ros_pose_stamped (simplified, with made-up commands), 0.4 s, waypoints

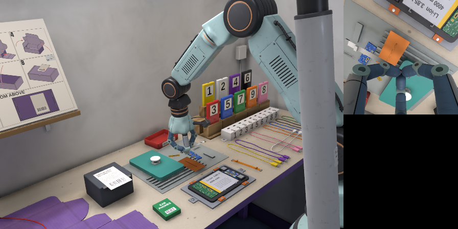R 472 -2 881, -1 -11 -99, 3 99 -11, 5, tips 0 -10 132, 9 5 132, -9 5 132. Base. Camera -254 700 1426, 69 -62 -37, -68 -73 -5
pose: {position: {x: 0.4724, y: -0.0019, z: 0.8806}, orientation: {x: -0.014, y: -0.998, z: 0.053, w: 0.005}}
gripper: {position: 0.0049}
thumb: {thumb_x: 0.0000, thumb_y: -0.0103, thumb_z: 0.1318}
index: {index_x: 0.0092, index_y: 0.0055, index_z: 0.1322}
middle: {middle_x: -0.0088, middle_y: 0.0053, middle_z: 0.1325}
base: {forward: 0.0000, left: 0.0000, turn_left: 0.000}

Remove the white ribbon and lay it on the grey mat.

pose: {position: {x: 0.6232, y: -0.0365, z: 0.8605}, orientation: {x: -0.014, y: -0.998, z: 0.054, w: 0.001}}
gripper: {position: 0.0000}
thumb: {thumb_x: 0.0000, thumb_y: -0.0095, thumb_z: 0.1318}
index: {index_x: 0.0061, index_y: 0.0036, index_z: 0.1293}
middle: {middle_x: -0.0048, middle_y: 0.0033, middle_z: 0.1294}
